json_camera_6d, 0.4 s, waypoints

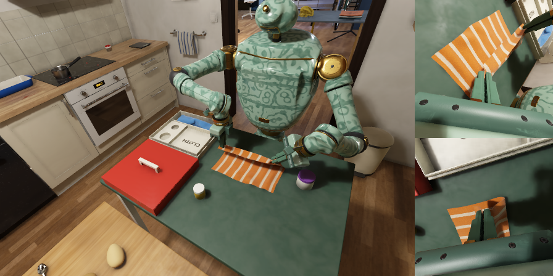R 68 27 911, 10 76 64, 55 -58 61, 3. L 261 84 786, -46 39 80, -8 -91 40, 2. Base. Camera 681, -10 -76 -64
{"right": {"position": [0.068, 0.027, 0.911], "rotation": [-0.831, -0.287, 0.477, 0.547, -0.577, 0.606], "gripper": 0.003}, "left": {"position": [0.261, 0.084, 0.786], "rotation": [-0.884, -0.121, -0.451, -0.080, -0.912, 0.402], "gripper": 0.002}, "base": [0.000, 0.000, 0.000]}

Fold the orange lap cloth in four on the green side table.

{"right": {"position": [0.053, 0.070, 0.898], "rotation": [-0.831, -0.285, 0.478, 0.547, -0.573, 0.610], "gripper": 0.006}, "left": {"position": [0.243, 0.140, 0.775], "rotation": [-0.841, 0.112, -0.529, -0.307, -0.904, 0.297], "gripper": 0.003}, "base": [0.000, 0.000, 0.000]}
